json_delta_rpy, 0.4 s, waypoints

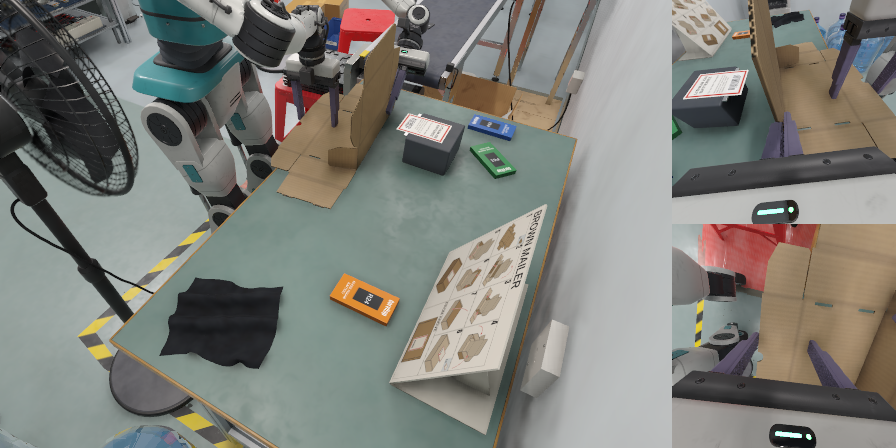R 305 24 733, 5 0 -100, 100 -8 5, 91. L 481 86 763, -7 -81 -58, -100 9 1, 2. Base. Camera 664 -867 1390, -21 62 -75, 95 33 0

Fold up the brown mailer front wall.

{"right": {"position": {"x": 5.3, "y": -0.2, "z": 8.1}, "rotation": {"roll": -0.4, "pitch": -1.8, "yaw": 0.2}, "grip": 0.70}, "left": {"position": {"x": -1.7, "y": 1.5, "z": -7.0}, "rotation": {"roll": 0.2, "pitch": 0.0, "yaw": -0.3}, "grip": 0.00}, "base": {"forward": 0.1, "left": 0.0, "turn_left": 0.0}}
